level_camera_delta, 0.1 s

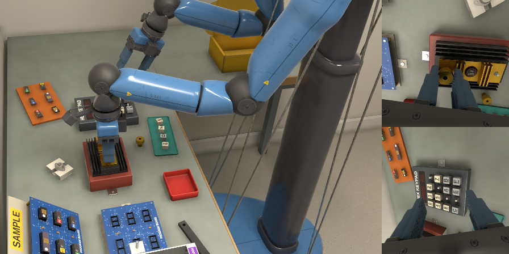R -124 746 1216, -44 89 -9, 79 43 43, 67. L -149 798 878, 0 100 0, -19 0 98, 24. Base. Camera 895, 5 62 78, 100 -8 0

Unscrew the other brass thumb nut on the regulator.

R500500500 L501499500500475500488 B500500500
